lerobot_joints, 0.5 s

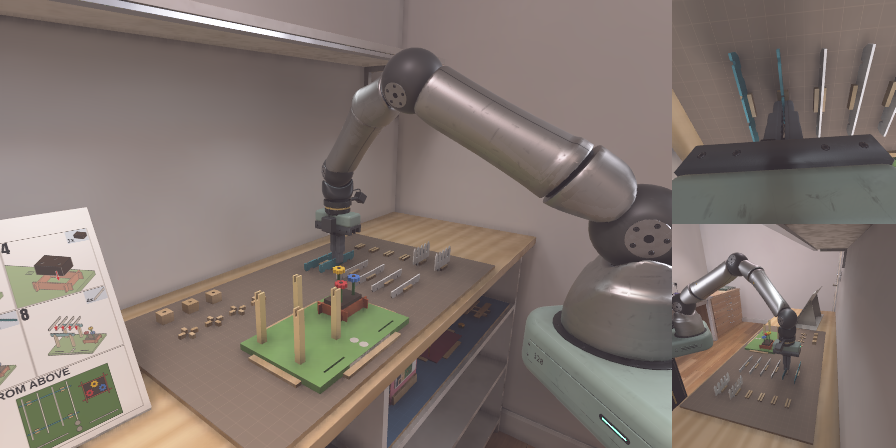R joints 36 55 -36 82 36 55 57, 366 -511 840, 0 0 -100, -67 74 0, 2. Torso joints 502. Base. Camera 521 447 1202, -15 -95 -27, -99 15 0
{"j1.pos": 35.6, "j2.pos": 54.6, "j3.pos": -35.6, "j4.pos": 82.3, "j5.pos": 35.6, "j6.pos": 54.8, "j7.pos": 57.1, "grip.pos": 2, "t1.pos": 501.6, "forward.pos": 0.0, "left.pos": 0.0, "turn_left.pos": 0.0}

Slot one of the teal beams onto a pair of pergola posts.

{"j1.pos": 26.7, "j2.pos": 45.8, "j3.pos": -40.3, "j4.pos": 88.8, "j5.pos": 33.2, "j6.pos": 58.1, "j7.pos": 61.1, "grip.pos": 0, "t1.pos": 501.9, "forward.pos": 0.1, "left.pos": 0.2, "turn_left.pos": 0.0}
